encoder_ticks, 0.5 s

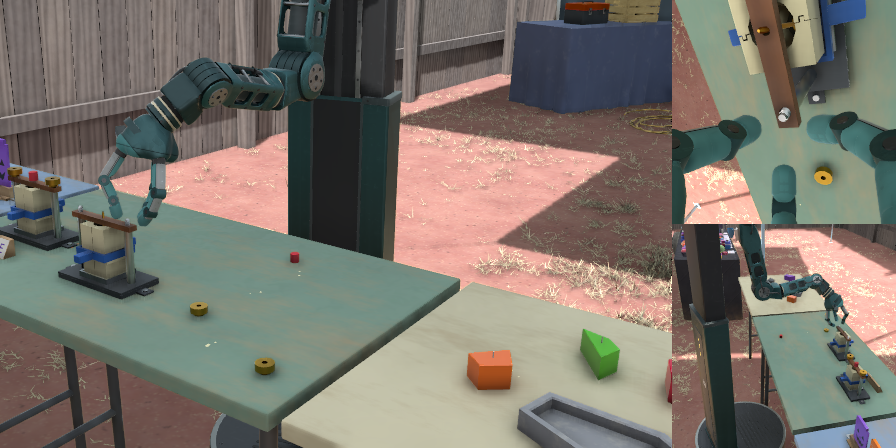R joints 12 4 97 -35 -58 -123, 498 -152 138, 29 -10 -95, -50 83 -24, 38, tips 0 -27 152, 24 14 153, -24 14 153. Torso joints 825. Base. Camera 1579 559 555, -90 -30 -32, -33 95 2
2189,2097,3154,1651,1388,644,38,0,-27,152,24,14,153,-24,14,153,825,0,0,2048

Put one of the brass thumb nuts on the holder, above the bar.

2061,2143,3009,1742,1491,465,38,0,-28,153,23,13,153,-23,13,153,825,0,0,2048
